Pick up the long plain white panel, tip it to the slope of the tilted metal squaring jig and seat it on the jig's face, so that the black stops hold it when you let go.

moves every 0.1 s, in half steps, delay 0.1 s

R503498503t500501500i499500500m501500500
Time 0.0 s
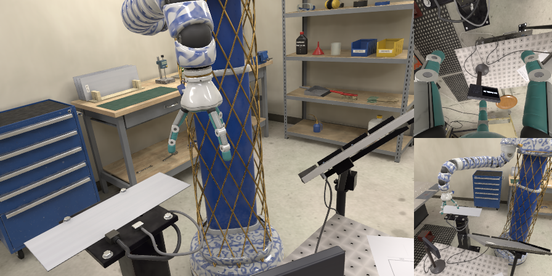C522 R490574424500600500600500502142t500418647i571541647m429541647e466491485

R502496499499500496500t500512500i490494500m510494500
R502496493498500488500
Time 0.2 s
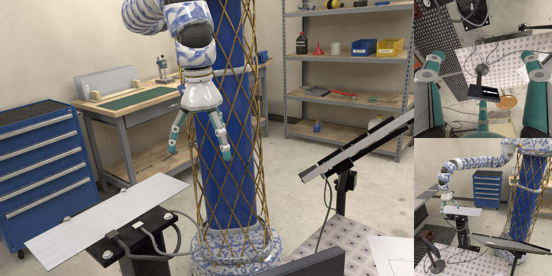C522 R490574424500600500600500502142t500419647i570540647m430540647e466491485

R502498483496502480500t500510499i491495499m509495499
R503502472495502468500t500506499i491495499m509495499
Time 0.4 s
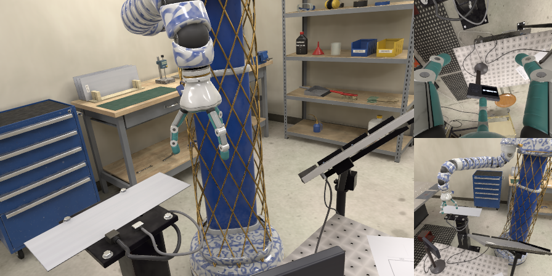C522 R490574423504600500600496502125t500429647i561535647m439535647e464492485

R504508463493504459500t500505500i490495500m510495500
R503514459489506455500t500505500i490494500m510494500
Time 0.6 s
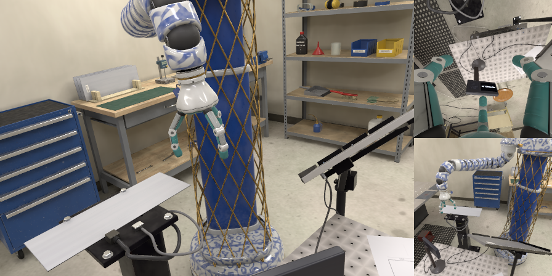C522 R491574420514599499599486502114t500433646i556532646m444532646e460496484

R500518459485508456500t500506500i489494500m511494500e430586505
R501524463480510457500t500508500i490494500m510494500e433590519
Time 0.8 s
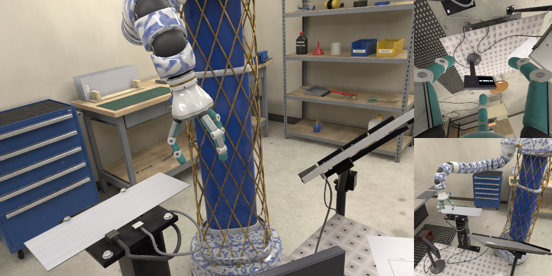C522 R491575416526596496596474500103t500437647i549529647m451529647e455503483

R500524469480512460500t500509500i490494500m510494500e443598525
R501528473478514464500t500509500i490494500m510494500
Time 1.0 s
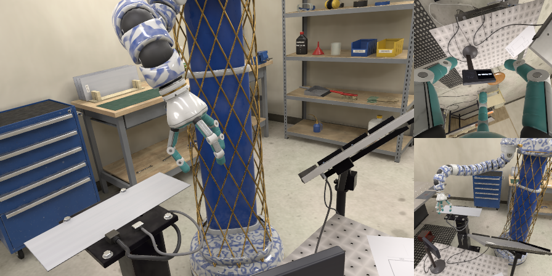C522 R491577412538592489592462499090t500442646i543525647m457525647e449510484

R501528476478516466500t500509500i490494500m510494500
R502528480479516471500t500508500i490494500m510494500
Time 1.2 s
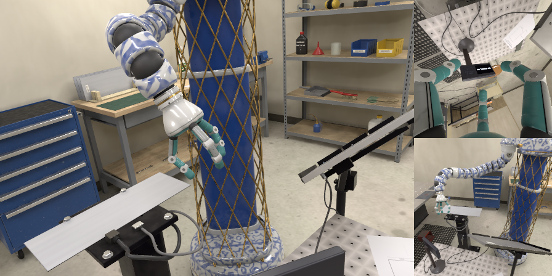C522 R492579410547587482588452498076t500448646i537522647m463522647e445519486

R499528486479516474500t500511500i490494500m510494500
R500526490478516476500t500512500i494497500m505497500
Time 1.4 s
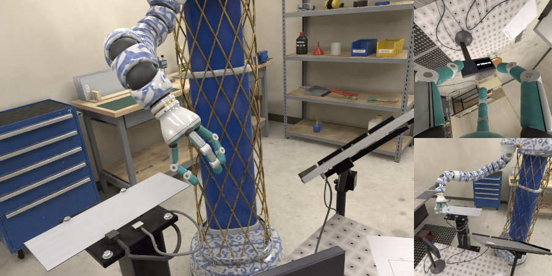C522 R492581407553581475583445497063t500453647i531518647m469518647e444529490

R501528494478518476500t500512500i496497500m504497500
R502526496480518478500t500512500i497498500m503498500
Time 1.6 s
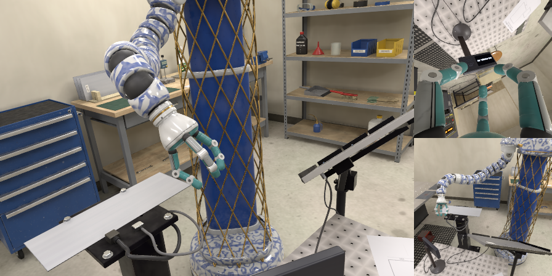C522 R491584406557576468579439497052t500461647i527516647m472516647e444537494

R500524497478518479500t500504499i493496498m507496498
R501524502479518481500t500501500i499500500m501500500
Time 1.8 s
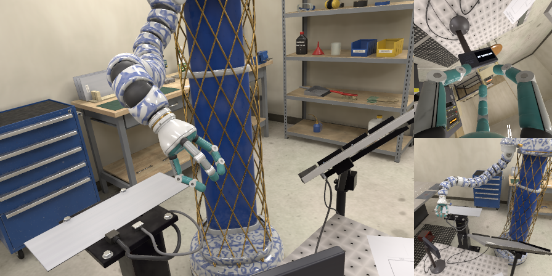C522 R491586406560570461575434496044t500469647i525514647m474514647e445546498

R501524504478520482500t500505499i494497498m506497498
R503524507476522480500t500516495i484491493m516491493
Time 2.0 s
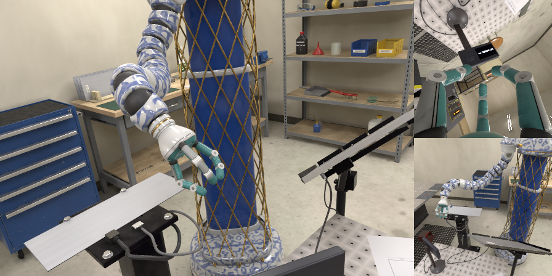C522 R491588405561564453571430497041t500468646i523513646m477513646e448554503

R503526513476524480500t500501500i499500500m501499500
R503524516474526480500t500497502i507504503m493504503
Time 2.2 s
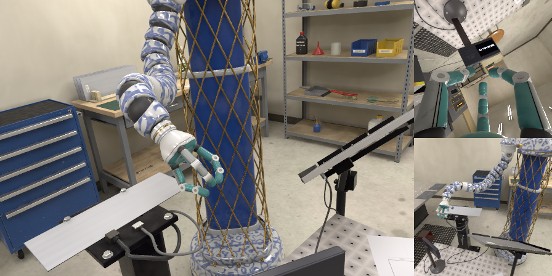C522 R491590405561557445567426497021t500478644i514508643m486508643e451561508

R503528526471528480500
R501526530468530480500e543630591
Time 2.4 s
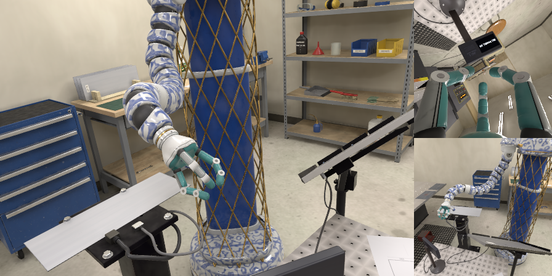C522 R491592406560549437562422498035t500473646i521512646m479512646e456569514

R500524538468532480500e537630599
R502520544467534478500e543622610
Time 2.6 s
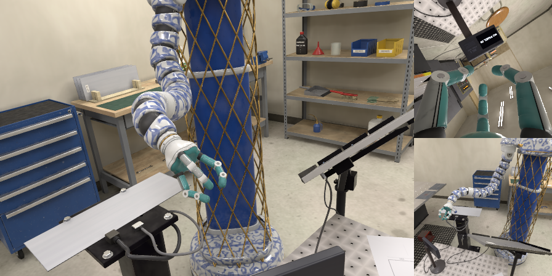C522 R490595408557541429558418499040t500472647i524514647m476514647e461577521

R505516557465536479500
R502514563467538478500
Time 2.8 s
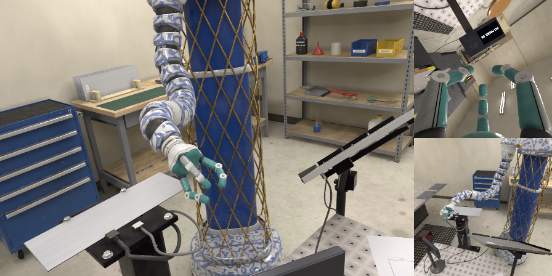C522 R490596412552531420553415502040t500472647i524514647m476514647e463587529

R500512567468538480500
R495510571469538481500
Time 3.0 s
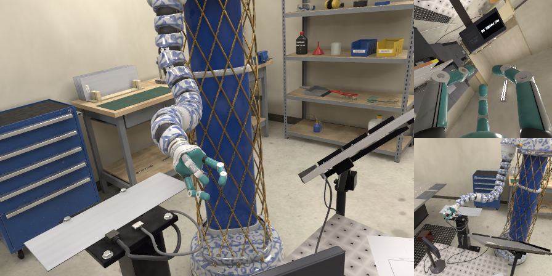C522 R490597417545520413548412504040t500472647i524514647m475514647e469595540

R497510579472538481500
R496508583472538481500
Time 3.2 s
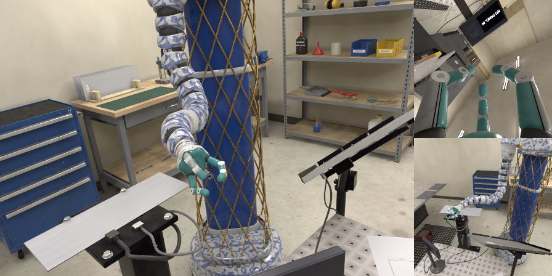C522 R489597423536510407544410507040t500472647i524514647m475514647e475600550

R495508586475536482500
R493502583477534485500
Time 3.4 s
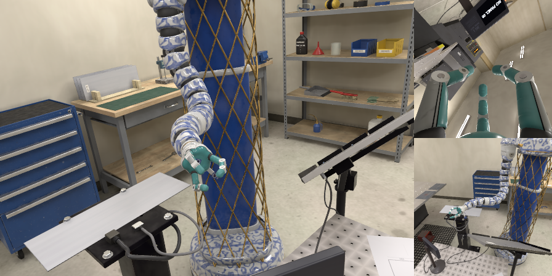C522 R488598430527501404540409510040t500472647i524514647m475514647e481605560

R493502580481532487500
R495498573483528488500
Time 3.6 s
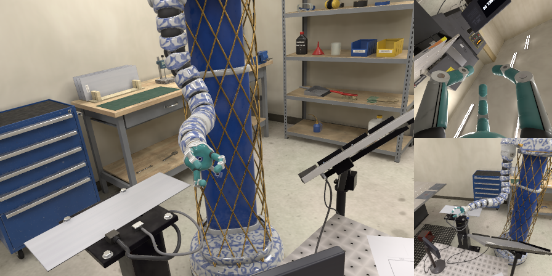C522 R487598437518495402537408511040t500472647i524514647m475514647e483609570

R497498572484526487500
R497500572486526489500e462540567
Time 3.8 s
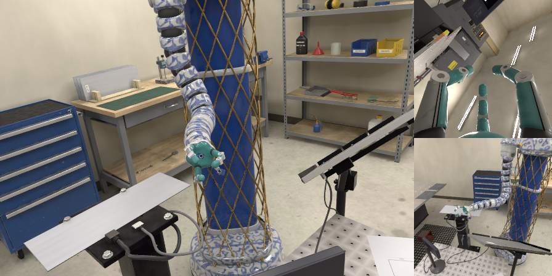C522 R486598443510490401535407513040t500472647i524514647m475514647e484613577

R494498582487528487500e466532569
R492496592486530486500e473526571
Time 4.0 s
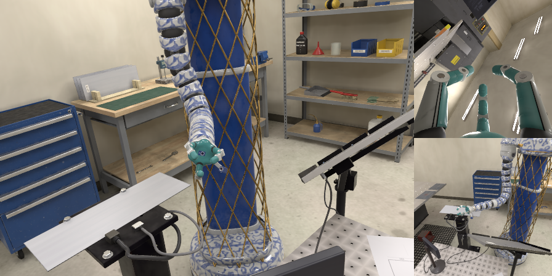C522 R485598449502486401533407514040t500472647i524514647m475514647e481616583

R489494604486534486500e488520577
R486494617485538484500
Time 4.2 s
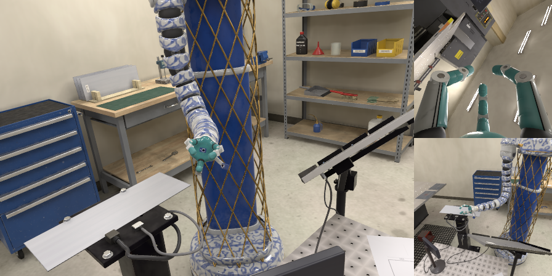C522 R484597457494483402530406515040t500472647i524514647m475514647e479618590

R484496626486540483500
R483498632489540483500
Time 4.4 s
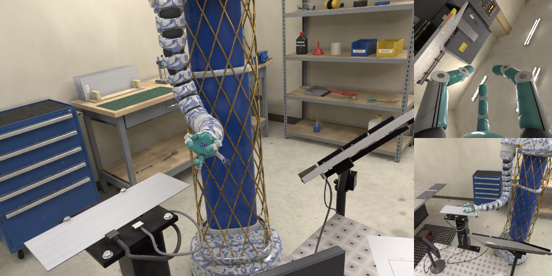C522 R482597467483480404527405515040t500472647i524514647m475514647e479619597

R480500634492540484500e527500587
R478504634493540482500
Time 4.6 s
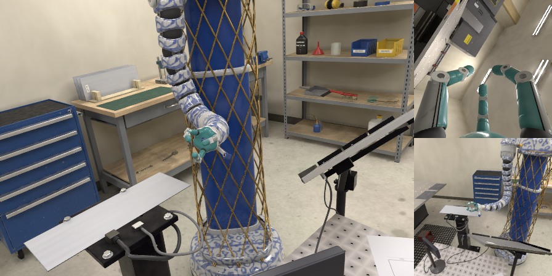C522 R480596479471478407524404515040t500472647i524514647m475514647e481620606

R475504628495538484500
R476504617497534484500e523488566
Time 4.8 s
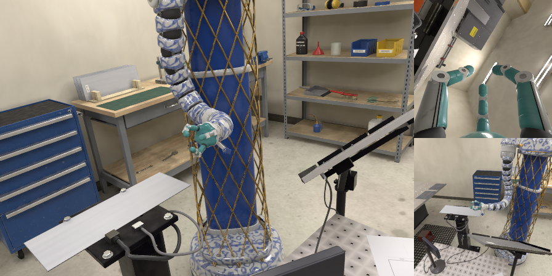C522 R477597490461479410521403513040t500472647i524514647m475514647e483619614

R479506604499530486500e504492553
R480508599500528487500e496494542
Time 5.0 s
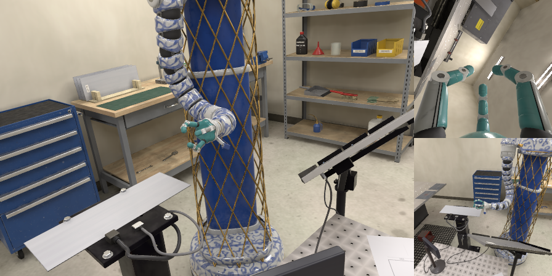C522 R475597500452481414518402512040t500472647i524514647m475514647e485618621

R480512599501528486500e493496539
R477514599504528486500e500492541
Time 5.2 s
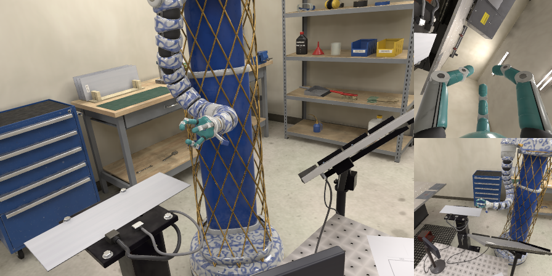C522 R473597509445483418515402511040t500472647i524514647m475514647e484617626

R476518597506528485500e500490538
R474518595507528487500e491492530
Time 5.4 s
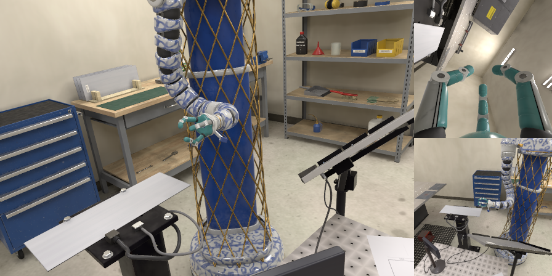C522 R470599518439487422511401508040t500472647i524514647m475514647e483617630

R478516587507526487500e486496521
R482514574506522488500e489498514
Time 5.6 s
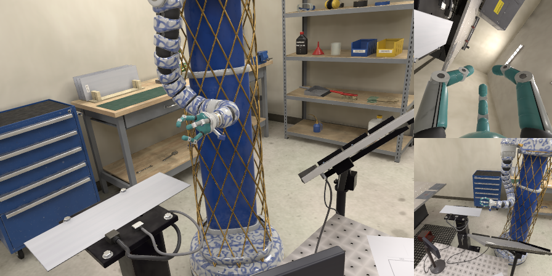C522 R467601526433491426507400505040t500472647i524514647m475514647e482615634

R489512553505518491500e494500505
R496506529
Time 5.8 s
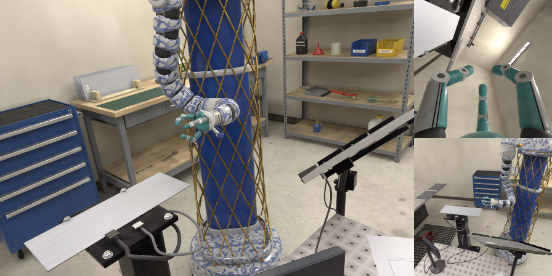C522 R465602532429495430504400503040t500472647i524514647m475514647e480615636

hold
R504502505
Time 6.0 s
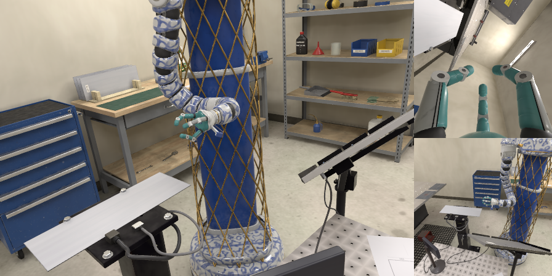C522 R465602534427497432503400502040t500472647i524514647m475514647e479615636

hold
hold
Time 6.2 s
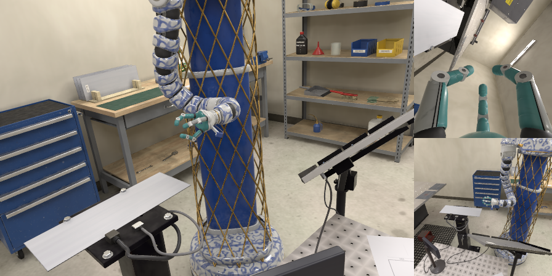C522 R465602535426497433503400502040t500472647i524514647m475514647e480615635

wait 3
R504498499
hold
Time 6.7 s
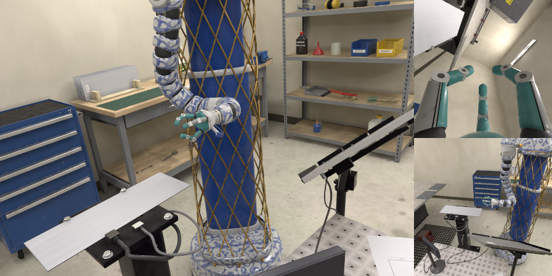C522 R465603535426497433503400502040t500472647i524514647m475514647e480615635

hold
hold
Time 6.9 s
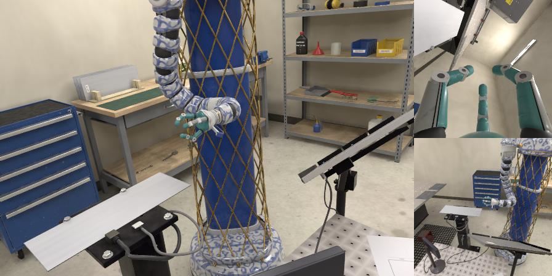C522 R465602535426497433503400502040t500472647i524514647m475514647e480615635

R501500502
R501506502
R503516500e497516500
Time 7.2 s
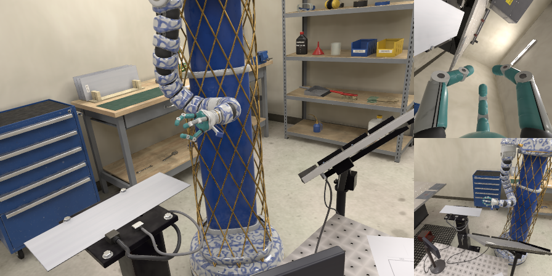C522 R465602535426497433503400502040t500472647i524514647m475514647e480615635

R503528500e499530498
R503542500e500544500
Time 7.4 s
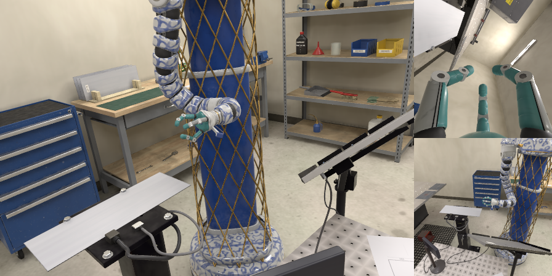C522 R465603535426497433503400502040t500472647i524514647m475514647e480616635

R503554500e498550501
R503562500e498554501
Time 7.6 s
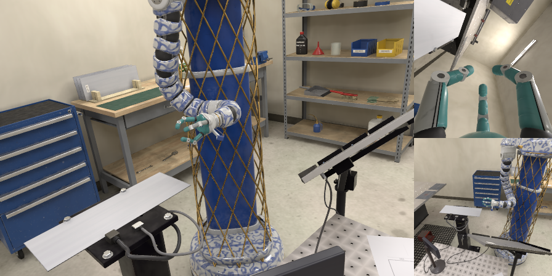C522 R465607535426497433503400502040t500472647i524514647m475514647e480619635

R503558500e498554501
R501556502e498554501
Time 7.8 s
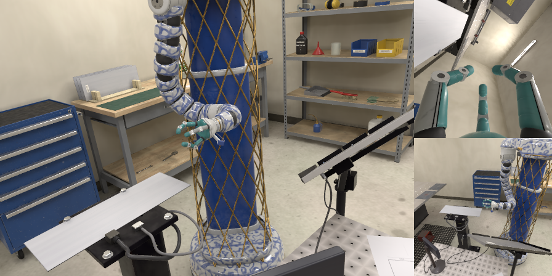C522 R465612535426497433503400502040t500472647i524514647m475514647e480624635

R501552502e498552501
R501550502e500550500
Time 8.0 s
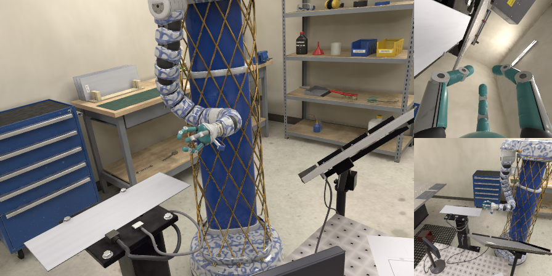C522 R465617535426497433503400502040t500472647i524514647m475514647e480629635

R503546500e501548502
R503548500e501550502
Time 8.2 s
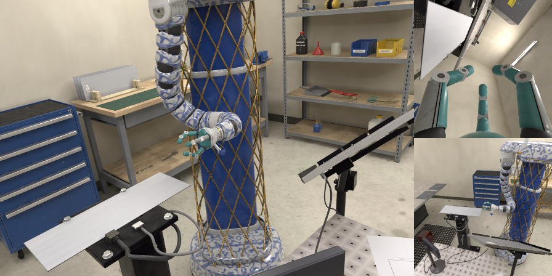C522 R465622535426497433503400502040t500472647i524514647m475514647e479633635

R503550500e500552500
R502550499e500552500
